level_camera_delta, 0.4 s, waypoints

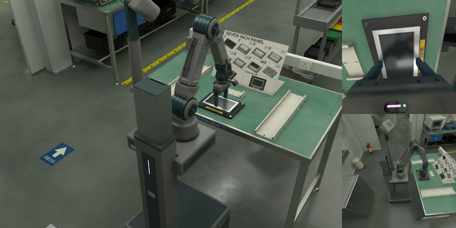R 246 1177 1707, 0 100 -1, -59 -1 -80, 94. Base. Camera 1218, -2 60 80, 100 3 0

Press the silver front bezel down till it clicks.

R500515500500500500500 B500500500
